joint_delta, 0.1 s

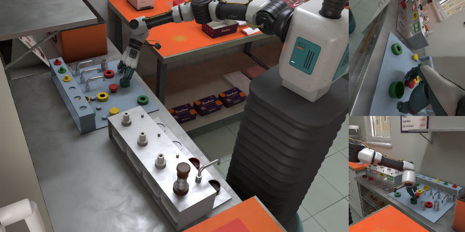R joints -14 75 50 135 -56 -121, 291 -700 857, 31 -26 -91, 66 75 1, 62, tips 14 8 124, 24 86 125, 6 85 125, -10 40 66, -21 39 59. Torso joints 395. Base. Camera 1085 408 1834, -54 -52 -67, -74 67 7

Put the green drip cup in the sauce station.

R567458459428471497491t501504500i500496500m500497500r500500500l500500500 B500500500
